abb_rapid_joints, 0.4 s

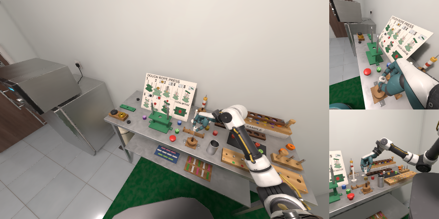R joints 12 39 113 64 -79 15, 466 -264 164, -11 44 -89, 97 24 0, 6, tips 15 33 124, 15 62 125, 7 45 63, -10 42 56, -22 42 51. Torso joints 424. Base. Camera 76 -19 688, 73 -12 -67, -16 -99 0
MoveAbsJ [11.7,38.5,113.1,64.1,-78.8,15.1], vmax, fine, tool0;
g_MoveTo 6.3;
Set_thumb [15.1,32.6,123.8];
Set_index [15.3,62.5,124.9];
Set_middle [6.7,45.3,62.6];
Set_ring [-10.1,42.4,56.0];
Set_little [-21.8,41.6,51.3];
Set_torso [423.6];
Set_base [0.0,0.0,0.0];

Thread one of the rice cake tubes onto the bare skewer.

MoveAbsJ [8.6,33.5,107.3,60.3,-74.9,7.5], vmax, fine, tool0;
g_MoveTo 0.0;
Set_thumb [15.9,39.4,122.1];
Set_index [16.1,56.2,123.3];
Set_middle [6.7,44.5,63.1];
Set_ring [-10.2,42.6,55.7];
Set_little [-21.2,41.2,51.8];
Set_base [0.1,-0.3,0.0];
